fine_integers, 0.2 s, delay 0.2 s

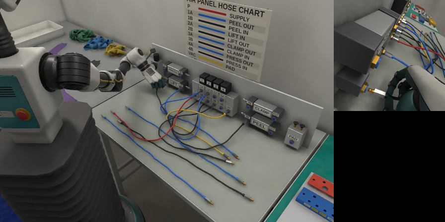R 552 -365 25, 16 -16 -98, -69 -73 1, 0, tips 18 38 106, 21 54 108, 6 45 63, -10 43 55, -22 42 50. Base. Camera -676 -570 854, 77 11 -63, 8 -99 -7
55218,-36538,2538,28227,-11200,3127,0,1753,3839,10643,2081,5433,10831,638,4548,6257,-985,4341,5524,-2192,4183,5049,0,0,0

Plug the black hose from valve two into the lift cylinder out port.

55563,-36847,2632,28234,-11206,3134,0,1874,5069,9922,2077,4225,10095,640,4546,6266,-1021,4340,5528,-2222,4173,5083,-1,-3,0
